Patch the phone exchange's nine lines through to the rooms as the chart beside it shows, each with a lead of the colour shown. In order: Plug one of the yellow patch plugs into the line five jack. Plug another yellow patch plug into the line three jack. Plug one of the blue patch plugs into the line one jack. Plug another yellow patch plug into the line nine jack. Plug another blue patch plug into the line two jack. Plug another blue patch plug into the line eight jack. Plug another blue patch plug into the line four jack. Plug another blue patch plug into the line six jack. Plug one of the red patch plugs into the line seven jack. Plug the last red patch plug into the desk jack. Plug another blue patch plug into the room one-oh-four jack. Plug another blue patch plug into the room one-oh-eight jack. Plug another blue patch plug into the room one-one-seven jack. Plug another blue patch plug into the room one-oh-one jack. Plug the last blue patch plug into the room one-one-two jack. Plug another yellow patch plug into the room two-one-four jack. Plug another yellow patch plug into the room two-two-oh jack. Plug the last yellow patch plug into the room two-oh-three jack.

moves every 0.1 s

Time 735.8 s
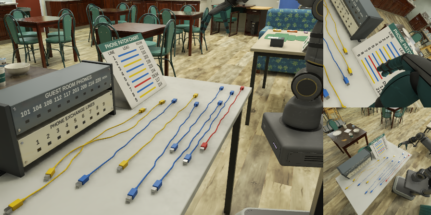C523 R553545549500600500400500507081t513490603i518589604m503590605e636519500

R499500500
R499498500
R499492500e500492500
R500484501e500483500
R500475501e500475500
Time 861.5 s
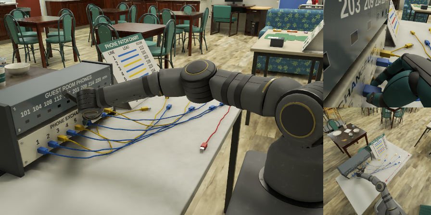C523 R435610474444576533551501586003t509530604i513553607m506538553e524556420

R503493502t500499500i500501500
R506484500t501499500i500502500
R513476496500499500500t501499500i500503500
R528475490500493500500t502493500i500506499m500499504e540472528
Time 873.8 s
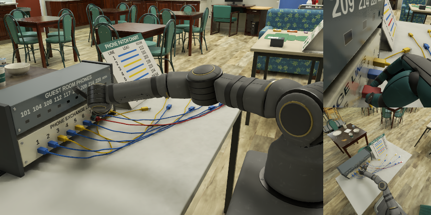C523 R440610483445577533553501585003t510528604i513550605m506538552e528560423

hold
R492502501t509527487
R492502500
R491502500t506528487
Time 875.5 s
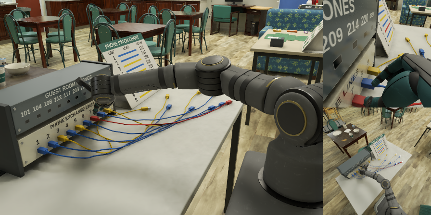C523 R445602482445576533552501585012t510522604i513556605m506537555e535554429

R546480479i500501500m499500503e549479522
R544484480t501500501e546483517
R538488483m500500502
R529491487
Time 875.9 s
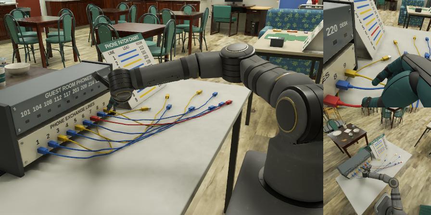C523 R459596476444576533552501585014t512521604i513558606m505537558e550548436

R521493490m500500502
R513496494m500500502
Rm500500502
Rm500500502
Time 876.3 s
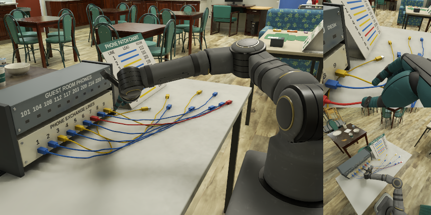C523 R465595473445576533552501585013t512521605i513558606m505536561e556546437

hold
hold
B497500500
B491500500
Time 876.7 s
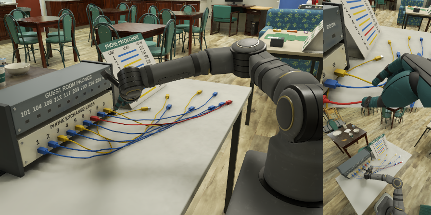C523 R465595473445577533552501585013t512521605i513558606m505536562e556546436

B488500500
B491500500
B496494500
B499483500
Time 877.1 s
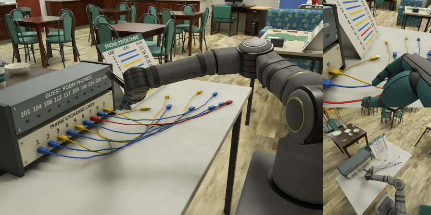C523 R469594472445576533552500585013t512521605i513558606m505536562e560546436

B500469500
B500456501
B499446501
B499440501
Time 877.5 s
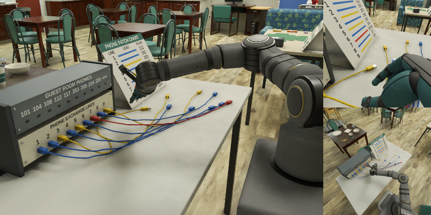C523 R477595491445577533552501585013t512521605i513558606m505536562e567546451

B499438500
B499440500
B499446501
B499456501
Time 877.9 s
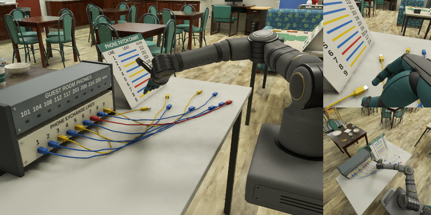C523 R487595513445577533552501586013t512521605i513558606m505536562e577546474

B499468500
B500482500
B505494500
B517500500
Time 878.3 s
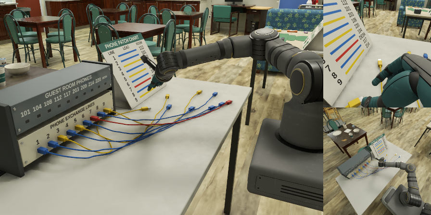C523 R489594519444576533552501586013t512521605i513558606m505536562e580546483

B532501500
B543500500
B544499500
B536499500
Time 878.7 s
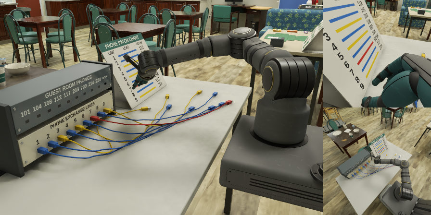C523 R472595526445577533552501586013t512521605i513558606m505536562e566546489

B521500500
hold
hold
hold
